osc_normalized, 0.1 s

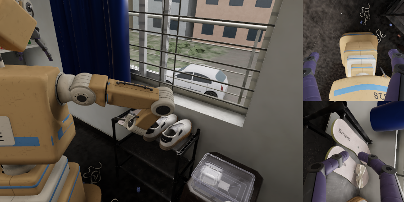R 394 -413 595, 86 11 -51, 52 -20 83, 16, tips 0 -17 146, 0 16 146. L 405 55 962, 0 0 -100, 0 -100 0, 126, tips 0 75 146, 0 -74 147. Base. Camera -588 -486 1268, 87 -5 -48, -4 -100 3

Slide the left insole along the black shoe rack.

[-0.037, 0.054, -0.012, 0.018, -0.106, 0.007, 0.74, 0.000, 0.000, 0.000, 0.000, 0.000, 0.000, 0.000, 0.000, 0.000, 0.000, 0.000, 0.000, -1.00, 0.000, 0.000, 0.000, 0.000, 0.000, 0.000, 0.000, 0.000, 0.000]
